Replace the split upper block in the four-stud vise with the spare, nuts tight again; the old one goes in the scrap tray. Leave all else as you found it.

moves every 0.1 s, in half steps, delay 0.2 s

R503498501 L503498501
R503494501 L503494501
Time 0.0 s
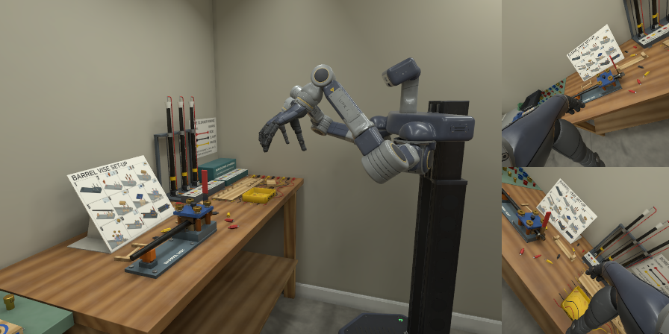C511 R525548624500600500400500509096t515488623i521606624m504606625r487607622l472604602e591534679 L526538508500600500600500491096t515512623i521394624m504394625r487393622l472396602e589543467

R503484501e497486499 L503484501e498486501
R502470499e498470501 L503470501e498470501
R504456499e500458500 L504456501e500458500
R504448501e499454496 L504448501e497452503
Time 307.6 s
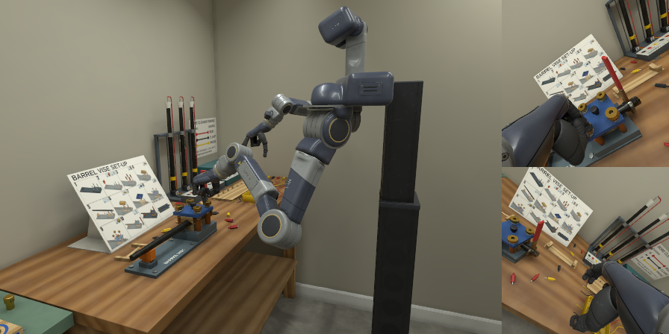C511 R504557600500600500407500537069t515505625i524589626m506589626r490540566l479539559e583514647 L457589533484597516591521464000t521456580i518452625m506456575r490460566l478461560e519585455

L496516489
L494504481
L495500485
hold
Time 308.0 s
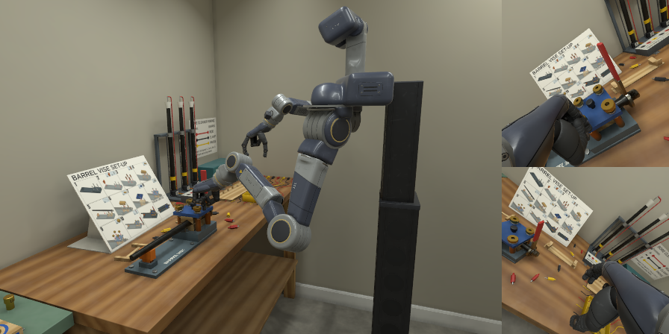C511 R504557600500600500407500537069t515505625i524589626m506589626r490540566l479539559e583514647 L456595532484597516591521464000t521456580i518452625m506456575r490460566l478461560e525588455

Li499498501
hold
Li499497501
L496498495
L492498494i499496501
L489500491e491494492
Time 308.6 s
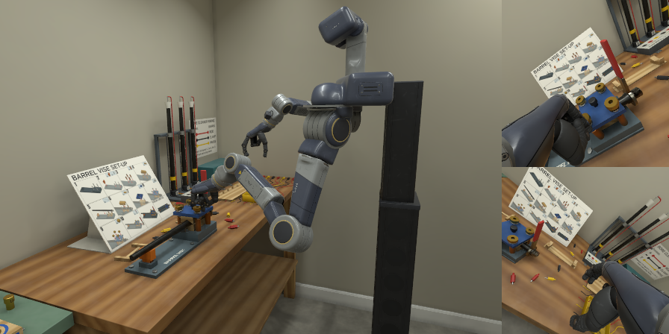C511 R504557600500600500407500537069t515505625i524589626m506589626r490540566l479539559e583514647 L456595531484597516591521464000t521456580i518454624m506456575r490460566l478461560e525588454

L486498490e491494490
L486498490i499495502e494496494
L486498490e494496495
L484498490i498492503e492496494
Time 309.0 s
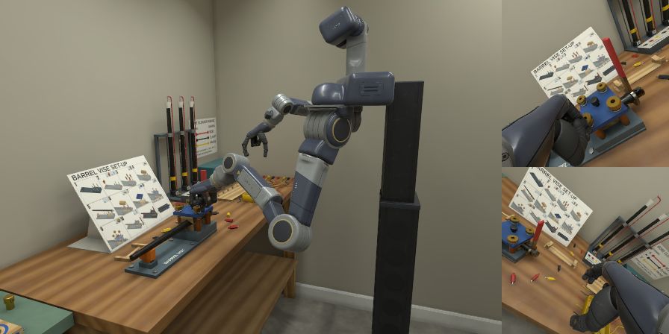C511 R504557600500600500407500537069t515505625i524589626m506589626r490540566l479539559e582514647 L454595530484597516591521464000t521457580i518457623m506456575r490460566l478461560e524587453

L483500493i498490504
L484500495
L483498499i497486505
L482498502i497485505
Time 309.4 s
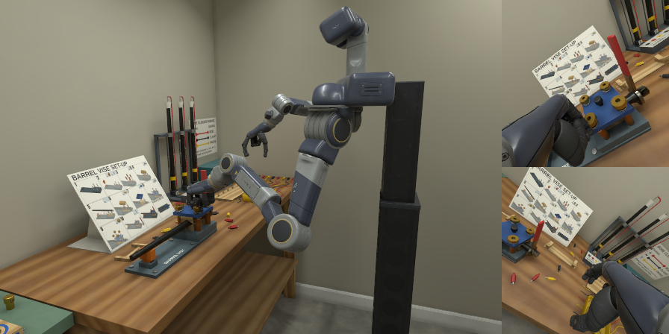C511 R504557600500600500407500537069t515505625i524589626m506589626r490540566l479539559e582515647 L452595528484597516591521464000t521457580i519461621m506456575r490460566l478461560e523587452

L483500505i497484506
L484500509i496482506
L486500517i496482506
L490500520i496480507
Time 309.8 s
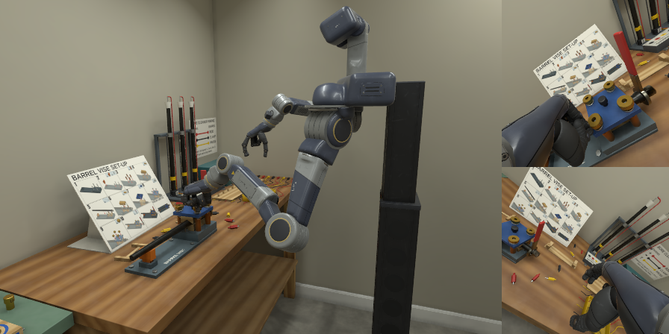C511 R504557599500600501407500537069t515505625i524589626m506589626r490540566l479539559e582515647 L450595527484597516591521465000t521457581i519461621m506456575r490460566l478461560e522586452

L493500523i496479507
L496500526i496479506
L501500529i495476507
L503502524i497483503
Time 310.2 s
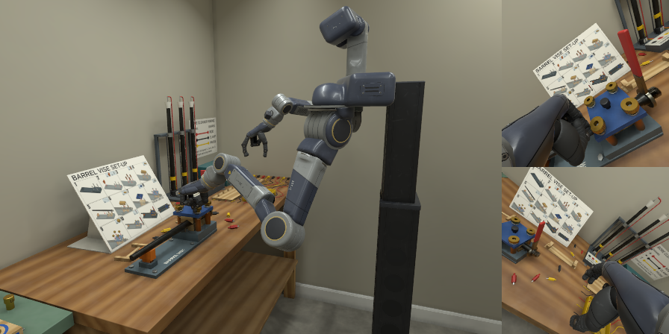C511 R504557599500600501407500537069t515505625i524589626m506589626r490540566l479539559e582515647 L447595527484597516591521465000t521456580i519459622m506456575r490460566l478461560e519585452

L506498513i500503499
L509496508i501509498
L510496505i501510498
L510498505i501504499
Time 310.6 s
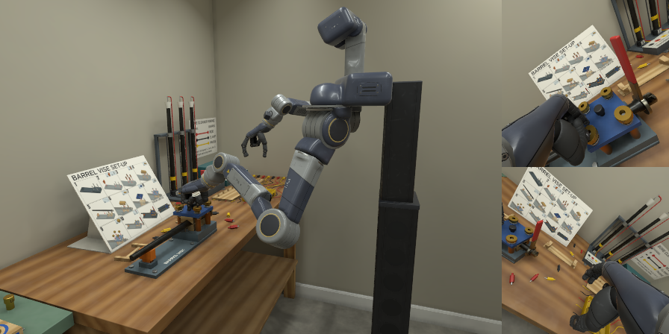C511 R503558601500600500407500537069t515505625i524589626m506589626r490540566l479539559e583514647 L447595533484597516591521464000t521456580i515439628m506456575r490460566l478461560e517584454

L511500507i501505499
L515500508
L516498505i501507498
L518498503i501508498
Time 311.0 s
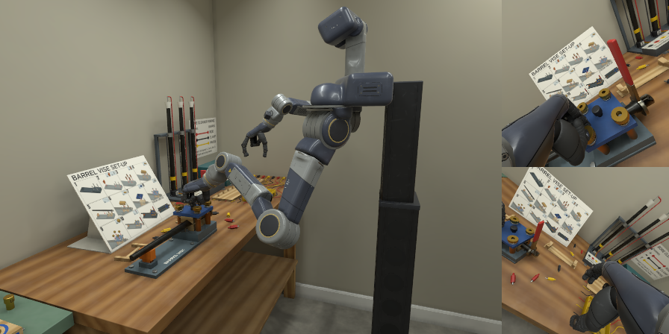C511 R503557600500600500407500537069t515505625i524589626m506589626r490540566l479539559e583514647 L448595534483597516591521465000t521456580i516445627m506456575r490460566l478461560e517584455

L519500500i501509497
L521500500i501511497
L520500498i502514496
L520500496i503517495
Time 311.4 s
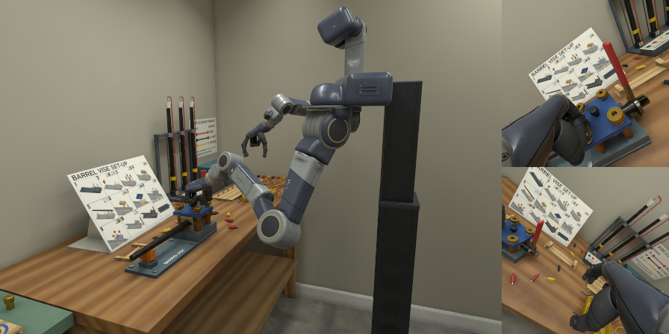C511 R503558600500600500407500537069t515505625i524589626m506589626r490540566l479539559e583514647 L450595535483597516591522465000t521456580i516443627m506456575r490460566l478461560e518585455

L521500493i503520494
L522500489i504522493e511502495
L521500485i504525492e512502492
L518500484i504529491e513504494
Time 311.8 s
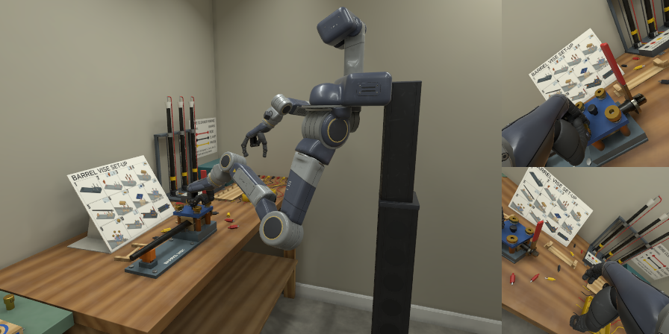C511 R503558600500600500407500537069t515505625i524589626m506589626r490540566l479539559e583514647 L452595535483597516591522465000t521456580i515437628m506456575r490460566l478461560e520586455

L515500481i503532490e513504496
L509500474i503531490e511504495
L502498493500500500500i505533489e494498500 B500500500
Li505533488
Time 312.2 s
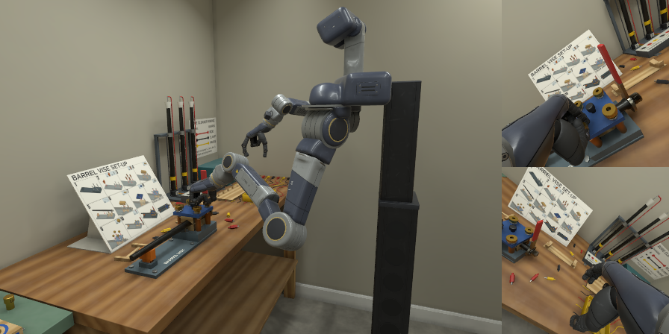C511 R504558601500600500407500537069t515505625i524589626m506589626r490540566l479539559e583514647 L454595535483597517590522463000t521456580i516435628m506456575r490460566l478461560e522587455

Li506526488
Li500501500
Li499494503
Li499492503
